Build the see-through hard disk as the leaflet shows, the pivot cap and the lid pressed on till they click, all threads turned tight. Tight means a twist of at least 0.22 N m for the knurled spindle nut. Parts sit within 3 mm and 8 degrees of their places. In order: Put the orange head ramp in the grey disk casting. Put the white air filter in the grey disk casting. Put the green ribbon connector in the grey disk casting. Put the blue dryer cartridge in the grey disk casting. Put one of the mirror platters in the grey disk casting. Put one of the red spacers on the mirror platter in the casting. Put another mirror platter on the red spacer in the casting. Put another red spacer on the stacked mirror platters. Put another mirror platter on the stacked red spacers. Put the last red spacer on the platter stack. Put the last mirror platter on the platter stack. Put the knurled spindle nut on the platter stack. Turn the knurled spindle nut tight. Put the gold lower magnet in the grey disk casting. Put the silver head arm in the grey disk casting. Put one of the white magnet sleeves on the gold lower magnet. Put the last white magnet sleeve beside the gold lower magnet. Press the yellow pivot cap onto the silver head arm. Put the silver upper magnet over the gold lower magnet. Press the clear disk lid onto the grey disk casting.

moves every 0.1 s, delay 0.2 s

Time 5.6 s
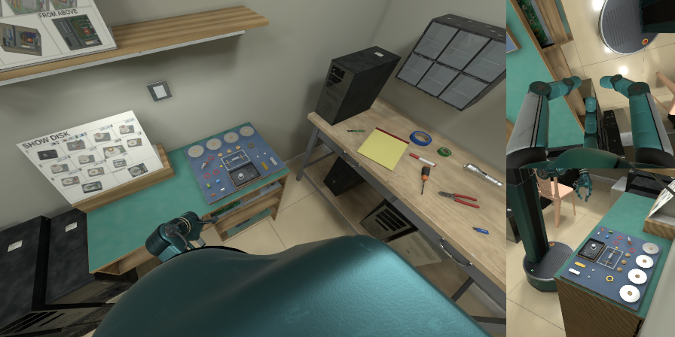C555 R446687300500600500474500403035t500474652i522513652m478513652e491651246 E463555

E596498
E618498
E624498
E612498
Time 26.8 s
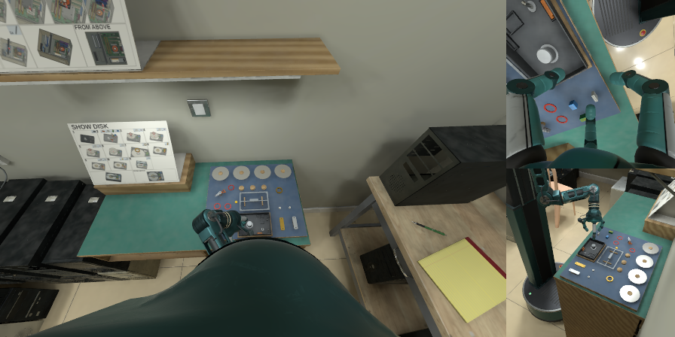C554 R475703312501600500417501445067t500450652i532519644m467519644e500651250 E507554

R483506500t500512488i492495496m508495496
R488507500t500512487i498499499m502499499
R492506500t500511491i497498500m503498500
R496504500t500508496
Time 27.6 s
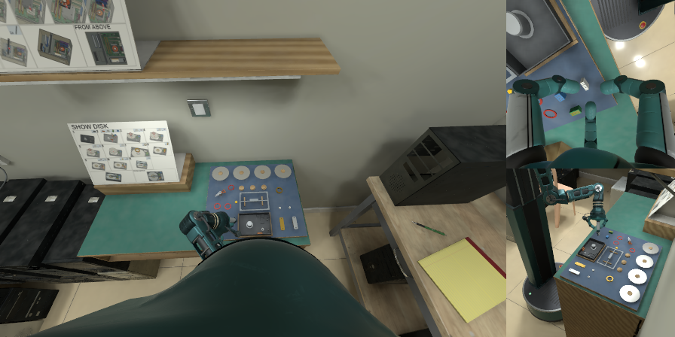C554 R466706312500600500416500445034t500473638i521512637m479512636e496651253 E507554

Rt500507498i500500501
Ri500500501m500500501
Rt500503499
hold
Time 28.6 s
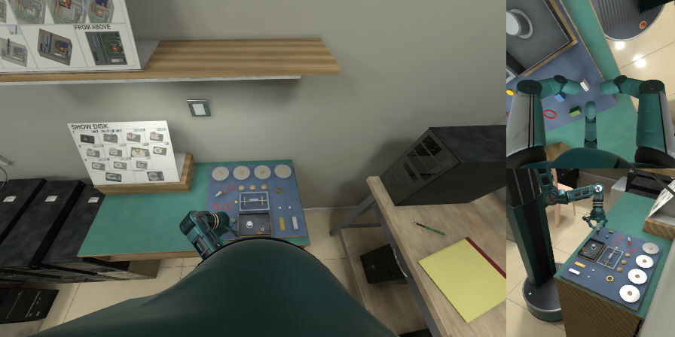C554 R467708312500600500416500446032t500475636i521512637m479512637e496651253 E507554

R499510500
R500507500
R500503500
hold
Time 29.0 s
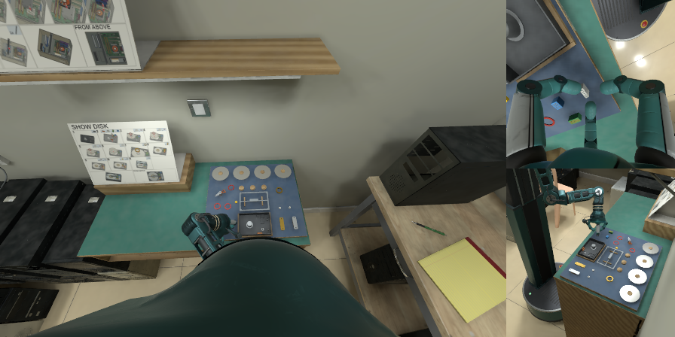C554 R467713312500600500415500447032t500475636i521512637m479512637e496651254 E507554

hold
Rt500504500i495497500m505497500
hold
Rt500504500
Rt500504500i496498499m504498499
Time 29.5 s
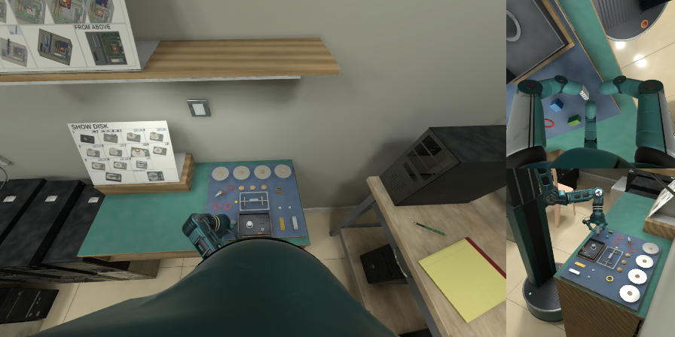C554 R467713312500600500416500447025t500478636i518510637m482510637e496651254 E507554

Ri497498500
Rt500500499i498499499m503499498
R500499500
R500497500
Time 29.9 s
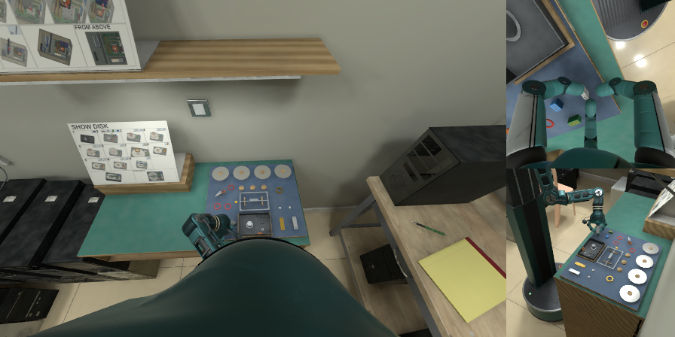C554 R467713312500600500416500447021t500480637i514508636m483510637e496651254 E507554

R504491502
R510484505
R521482510
R534485515m501499500
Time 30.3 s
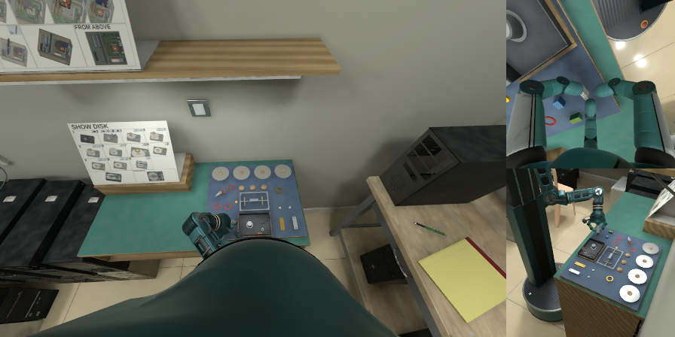C554 R469709313500600500416500446021t500479636i514508636m484509636e497651253 E507554

R544491520
R548496522
R547499522
R544500521500499499500
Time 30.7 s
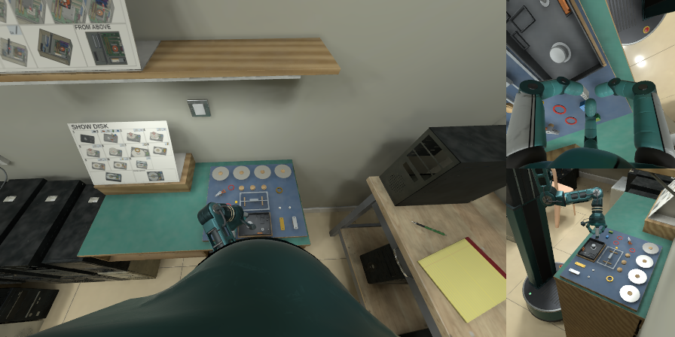C554 R485705321499600500416499447021t500479636i514508636m484509637e499651252 E507554

R539500519
R533501516
R525501512
R518500509
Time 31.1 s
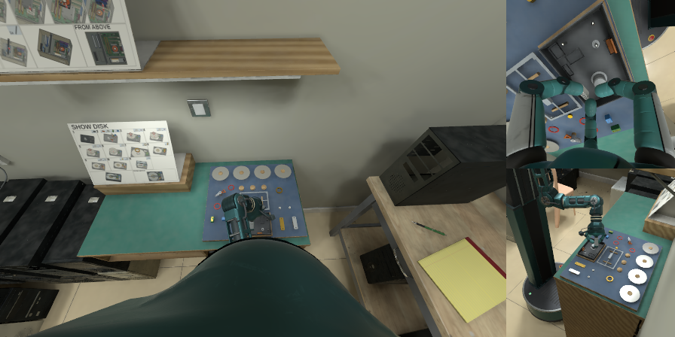C554 R502705329499600499416499446021t500479636i514508636m484509637e501651255 E507554

R511500505
R505500503
Rt500502499i499500500m502498499
hold
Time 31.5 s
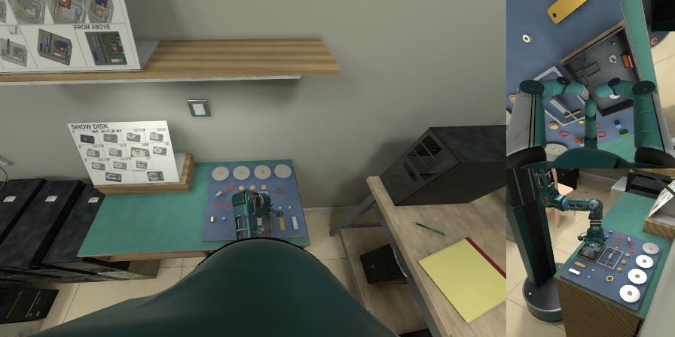C554 R507705331500600500416500446021t500479636i514508636m484509637e501651257 E507554

hold
hold
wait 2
R500500499500502500500
R499500499500504500500
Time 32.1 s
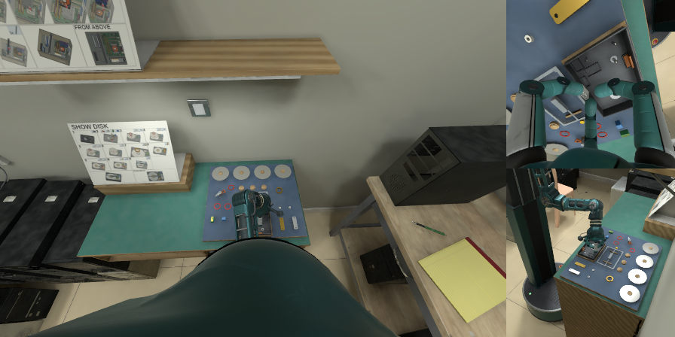C554 R507705332500600500416500446020t500479636i513508636m484509637e501651257 E507554

R499503500500504500500
R499506500500503500500
R500509500
R500511500
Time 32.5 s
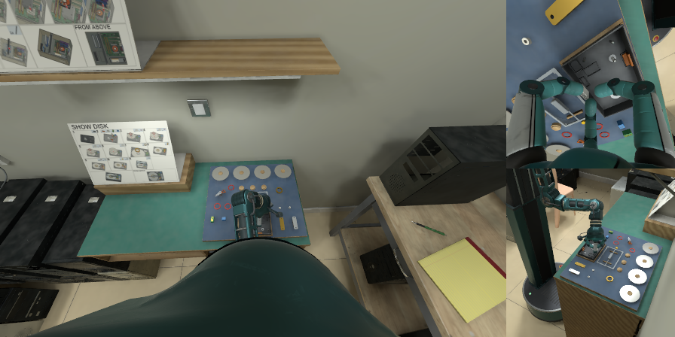C554 R507706331500600500413500450020t500479636i513508636m484509637e501651257 E507554

R500510500
R500508500
R500505500
hold
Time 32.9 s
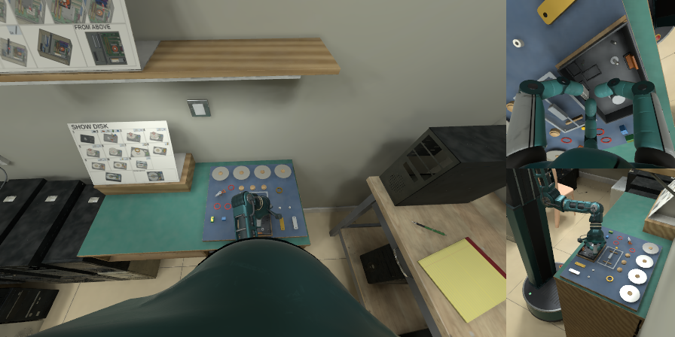C554 R507710331500600500413500450020t500479636i513508636m484509637e501651257 E507554

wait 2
Rt500501500m501499499
Rt500500501m501500500
Rt500499500i501501500m499501500
Rt500498499i502501500m498501500
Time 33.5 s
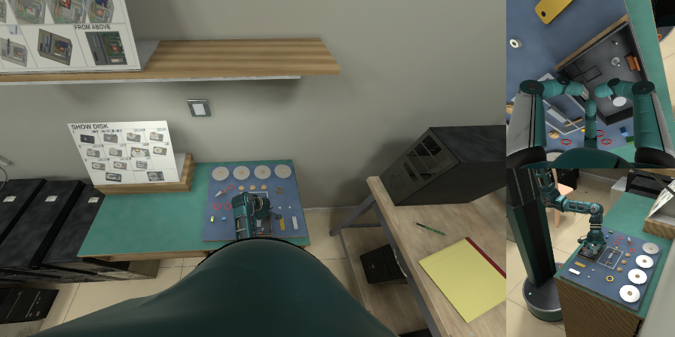C554 R507711331500600500413500450020t500479636i513508636m484509637e501651257 E507554

Rt500497499i503502500m497502500
Rt500498500i505503501m496502500
Rt500500501i505503501
hold
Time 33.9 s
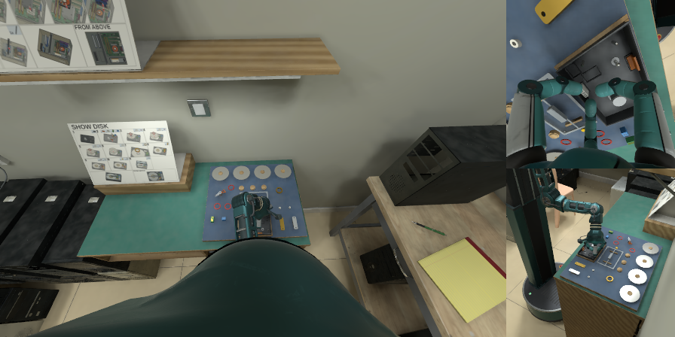C554 R507711331500600500413500450025t500476636i515509636m482510637e501651257 E507554

hold
R500499500
R500498500
R500497500
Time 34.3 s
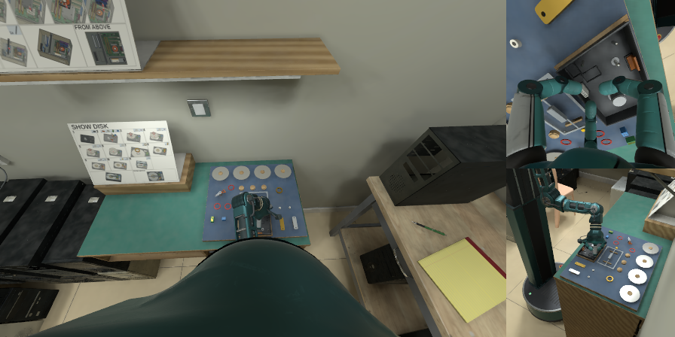C554 R507711331500600500413500450030t500477637i520511637m480512637e501651257 E507554

hold
hold
hold
R496499500500499500500t500495500i504502500m496502500
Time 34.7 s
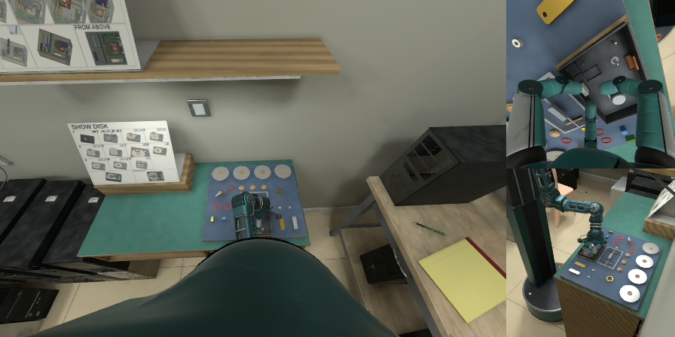C554 R507710331500600500413500450030t500477637i520511637m480512637e501651257 E507554

R489497499500497500500
R474495499500492500500i504502500
R459494498500488500500
R449495498500485500500
R444497498500484501500
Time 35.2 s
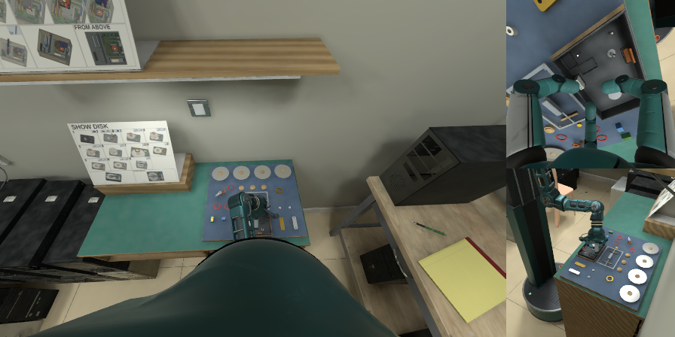C554 R499708331500600500417500444038t500472637i524514637m476514637e499651257 E507554

R442499498499484501500
R443499498499484501500
R446500498500484501500
R449500498500485501500
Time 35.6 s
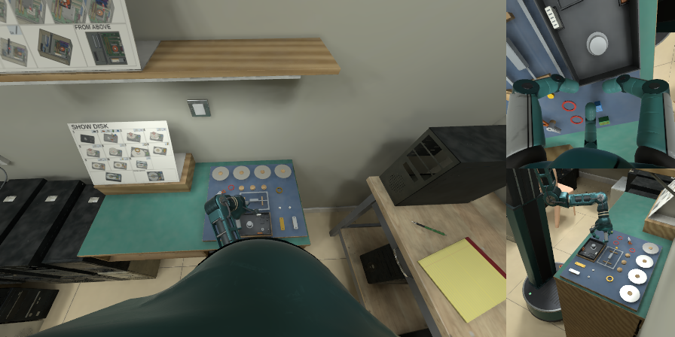C554 R476707330501600500433500426039t500472637i524514637m476514637e495650260 E507554

R457500498500487501500
R464499499500490501500
R474499499500493501500
R483500499500495501500
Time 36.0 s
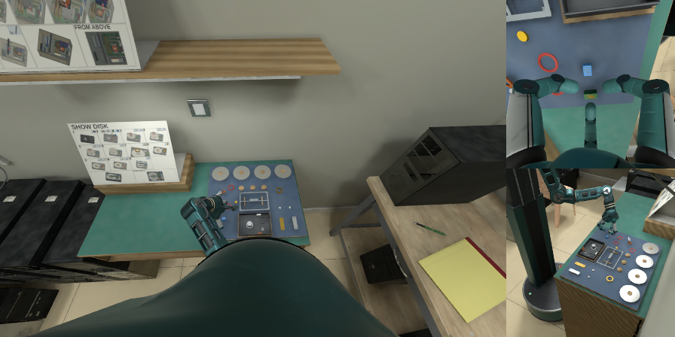C554 R456707329500600500449500414039t500472637i524514637m476514637e488648263 E507554

R491500500500497501500
R496500500
R499500500500499500500
hold
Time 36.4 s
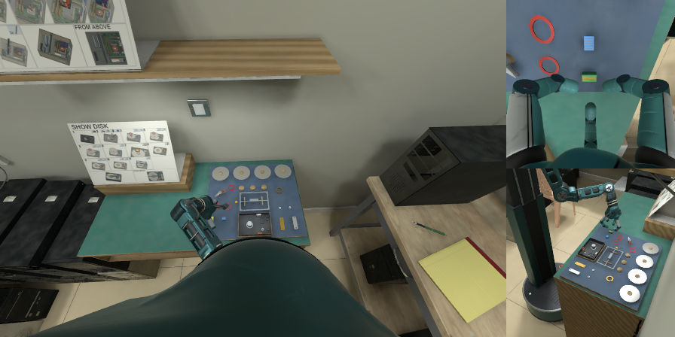C554 R449707329500600500455500411039t500472637i524514637m476514637e486648264 E507554

hold
hold
hold
R500502501500501500500
R500504501
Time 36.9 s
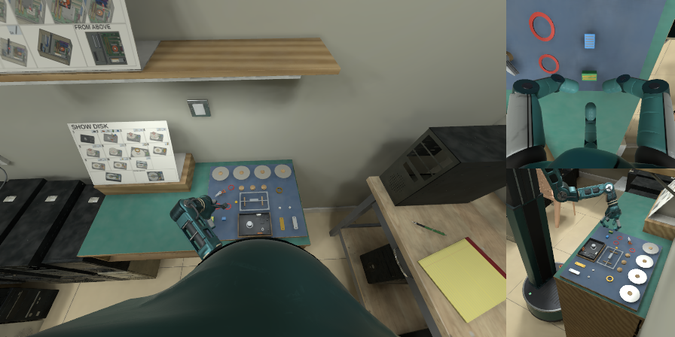C554 R449707329500600500456500410039t500472637i524514637m476514637e486648264 E507554

R500508501
R500512501
R500513500500501500500
R500510500
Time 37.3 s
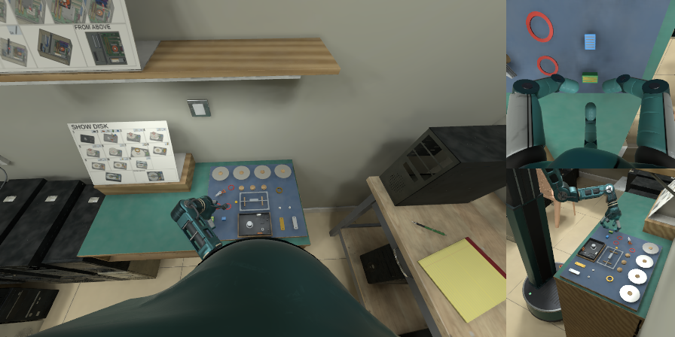C554 R449711329500600500455500411039t500472637i524514637m476514637e485648265 E507554

R500506500
R500503500
hold
hold
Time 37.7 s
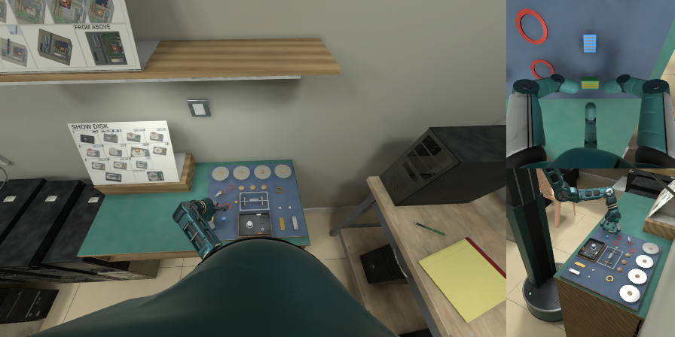C554 R449714329500600500454500411039t500472637i524514637m476514637e485647265 E507554

hold
Rt500506500i495497500m505497500
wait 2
Rt500503500i496497500m504498500
Rt500499499i498499499m502499499
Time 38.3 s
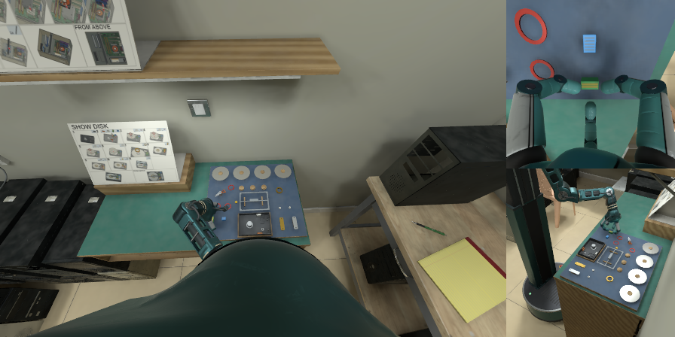C554 R449714329500600500454500411030t500477637i520512637m480512637e485647265 E507554

Ri498499498m502499498
R500499500
R500496500t500502499i497498499m502499499
R504491500t500503499i498499500
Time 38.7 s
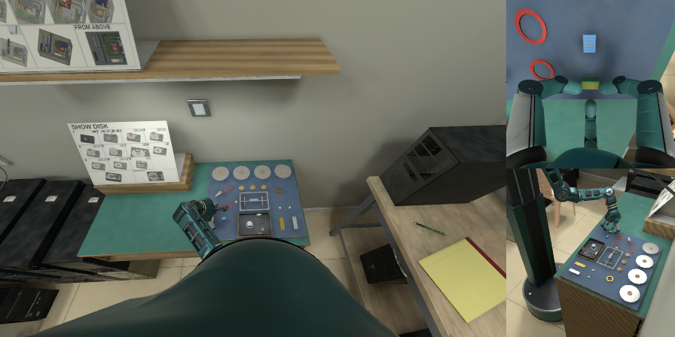C554 R449714329500600500454500411028t500476636i519511636m483510636e485647265 E507554

R512484500
R525482500
R540485499
R551491499i497498498
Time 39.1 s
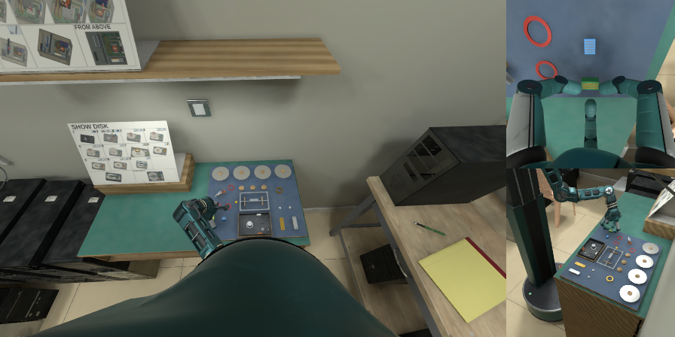C554 R452709329500600500454500411026t500476636i519511637m484509635e489649263 E507554

R555497498
R556500498
R555500499
R553500499
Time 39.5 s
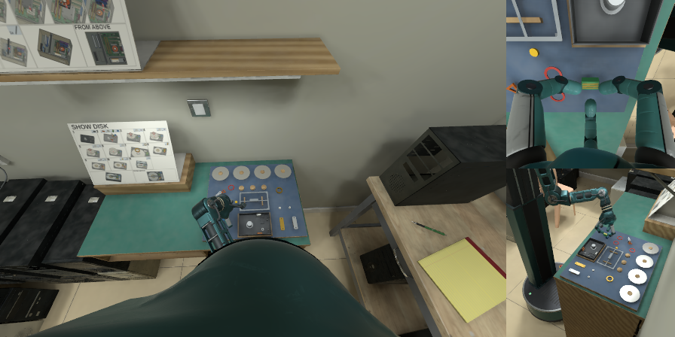C554 R474706329499600500454500411026t500476637i519511637m484509635e498651254 E507554

R551500499
R545500499
R538500499
R529500499
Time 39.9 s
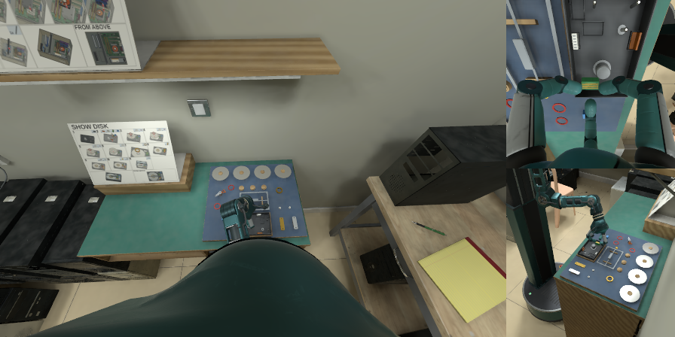C554 R496706328499600500454499411026t500476637i519511637m484509635e502651248 E507554

R520500499
R512500500
R506500500
R502500500
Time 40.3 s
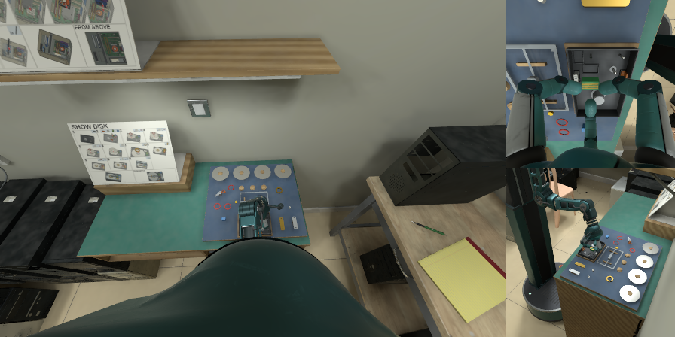C554 R507706328499600500454500411026t500476637i519511637m484509635e502652247 E507554

hold
R500500500
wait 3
R500500500500499500500
R500501500500498500500
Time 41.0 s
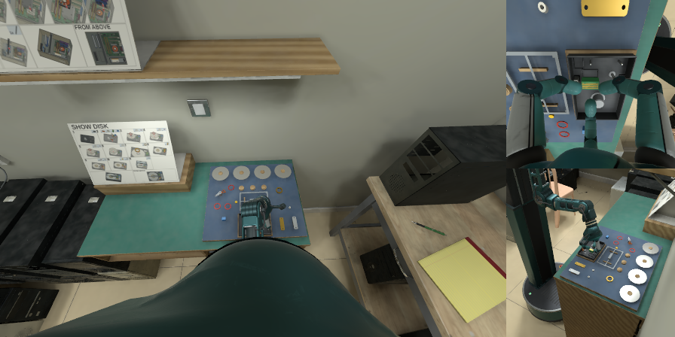C554 R508706328500600500454500411026t500476637i519511637m484509635e503652247 E507554

R501503500500498500500
R501506500500498500500
R500508500
R500510499
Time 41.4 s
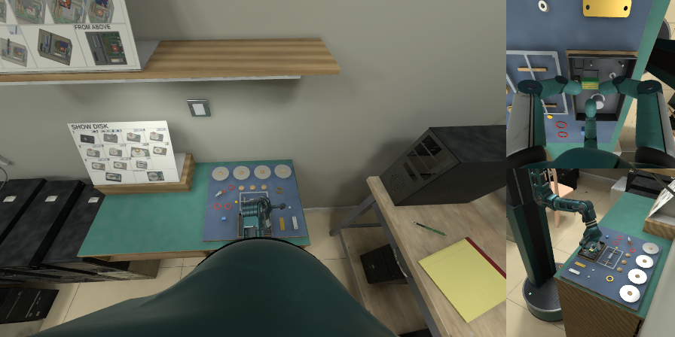C554 R508707328500600500457500410026t500476637i519511637m484509635e502652246 E507554

R500508500
R500507500
hold
R500502500
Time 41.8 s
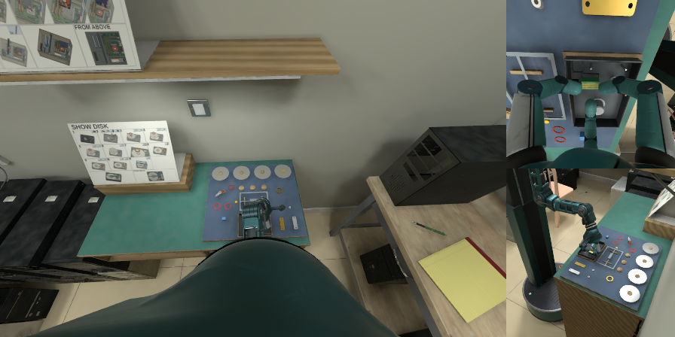C554 R508710328500600500457500410026t500476637i519511637m484509635e503652246 E507554

hold
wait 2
Rt500501500i499499499
Rt500501500i499500500
Rt500499500i501501500m499501500
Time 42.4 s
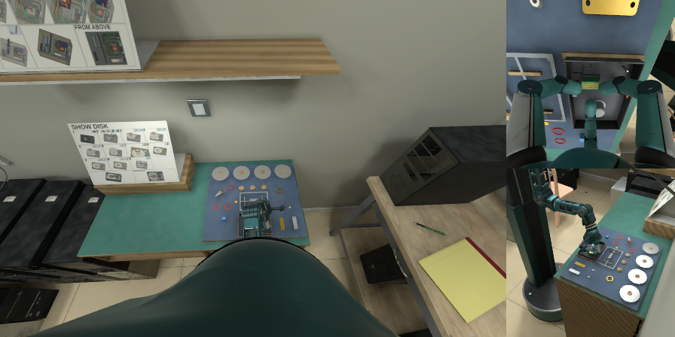C554 R508711328500600500457500410026t500476637i519511637m484509635e503652246 E507554

Rt500498500i502501500m498501500
Rt500497500i503502500m497502500
Rt500497500i503502500m494503501
Rt500499500
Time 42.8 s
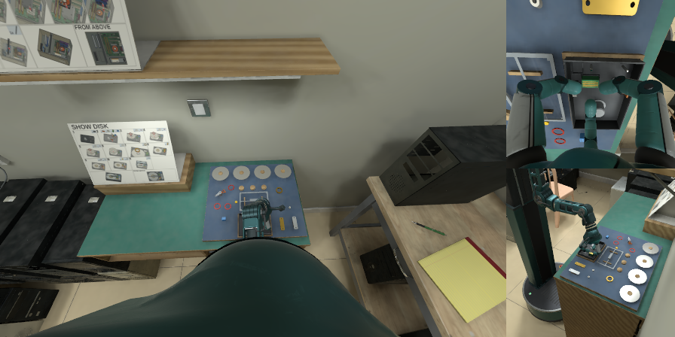C554 R508711328500600500457500410029t500475637i521512637m483510635e503652246 E507554

hold
Ri500500499
hold
hold
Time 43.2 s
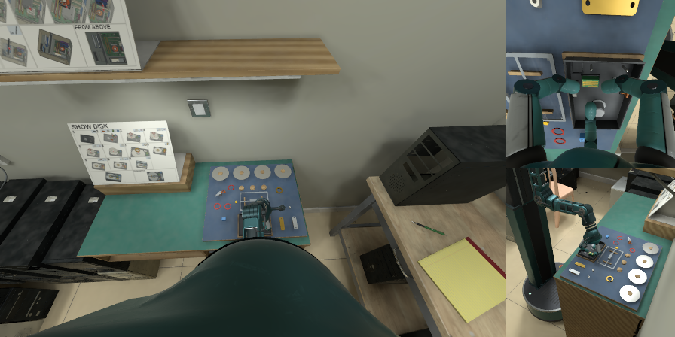C554 R508711328500600500457500410036t500473637i523513636m478513636e503652246 E507554

hold
R500499500t500504499i498499500m502499500
R500497500t500502499i499499499m501499499
R499494500i498499499m502499499
R496492500t500501499
R487492501t500503501i497498501m503498501
R477494501t500501500i499500500m501500500
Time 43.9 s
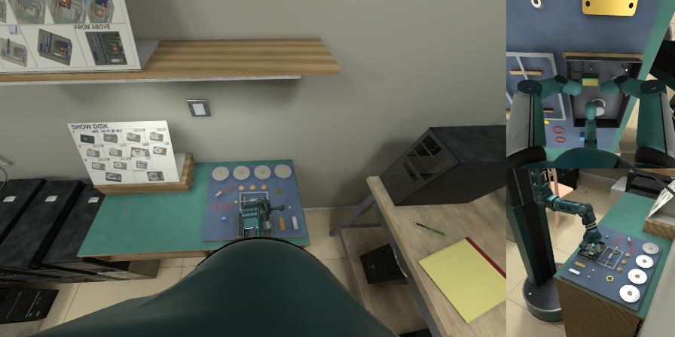C554 R508709328500600500457500410032t500476636i521512636m479512635e502652246 E507554

R464496502i499499500m501499500
R454499502
R449500502t500501500i498499500m501499500
R449500503i499499501m501500501
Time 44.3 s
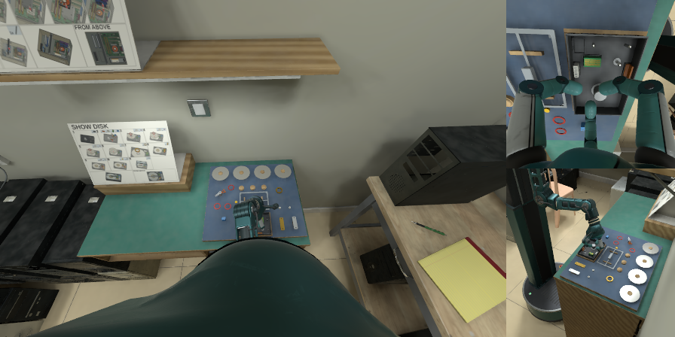C554 R496707329500600500457500410028t500477636i520511636m481511636e502651249 E507554

R453500502i499499500m501499500
R458500502t500501500m501499500
R465500501i499499500
R471500501i500500501m500500501
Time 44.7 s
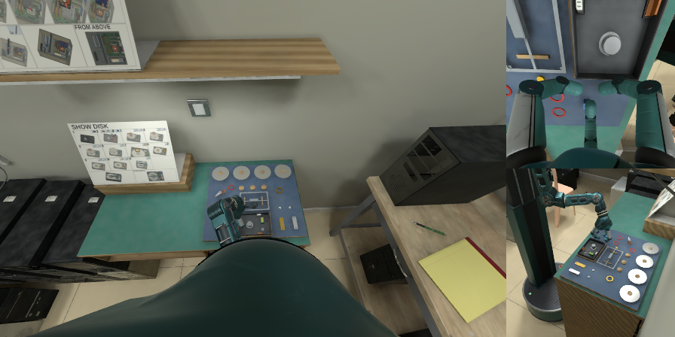C554 R476707329500600500457501410026t500478636i518511636m482511636e498651255 E507554

R480500501
R487499501
R493499500500501501500
R497500500
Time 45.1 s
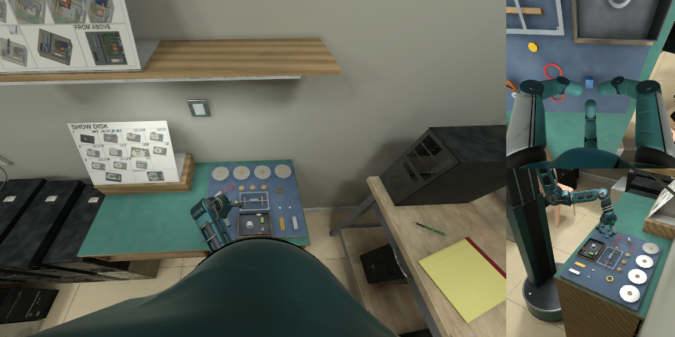C554 R465707330500600500457500410026t500479636i518510637m482510637e494650259 E507554

hold
R500500500
hold
hold
hold
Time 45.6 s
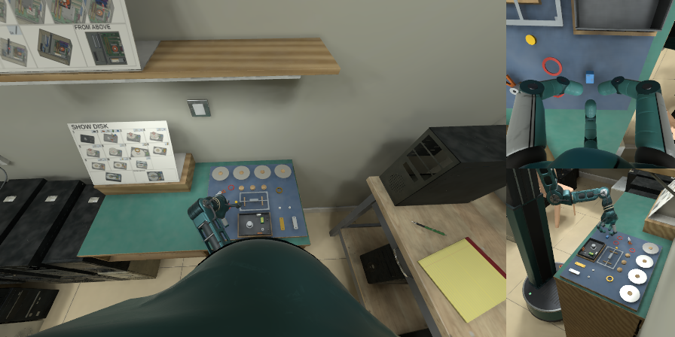C554 R463707330499600500456500410026t500479636i518511637m482510637e493650259 E507554

hold
R500499500e499505501
Re499509501
Re499512501
Re499513502
Re499515502
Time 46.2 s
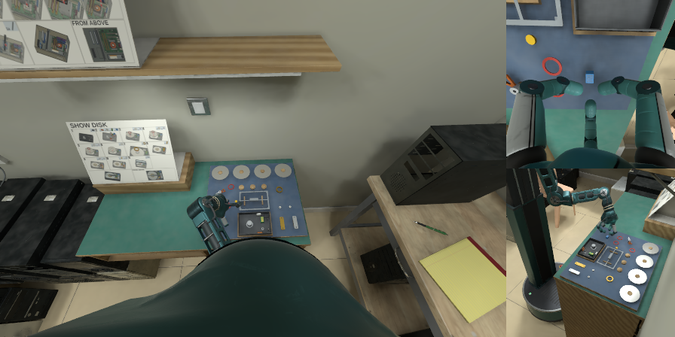C554 R463704330499600500456500410026t500479636i518511637m482510637e493650260 E507554

Re498516502
Re498518503
Re497519504
Re497520505
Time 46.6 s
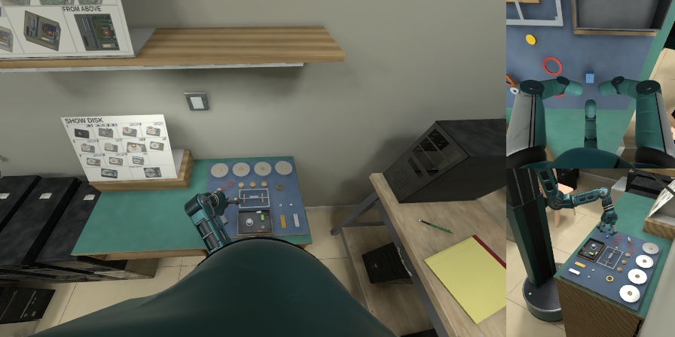C554 R463697330499600500456500410026t500479636i518511637m482510637e493650260 E507554

Re496520505
Re496520506
Re496519506
Re495519507
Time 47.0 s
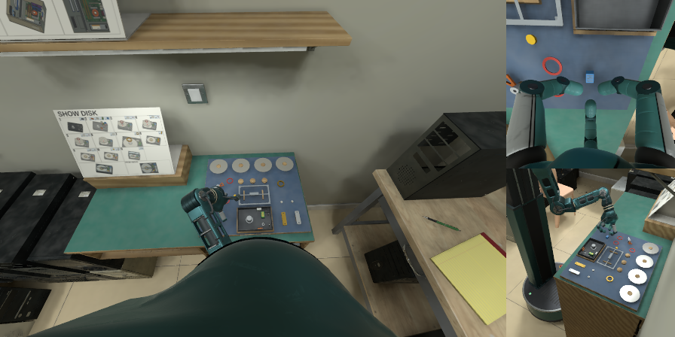C554 R463688330499600500456500410026t500479636i518511637m482510637e492649262 E507554

Re495519507
Re495519508
Re494519508
Re494517508
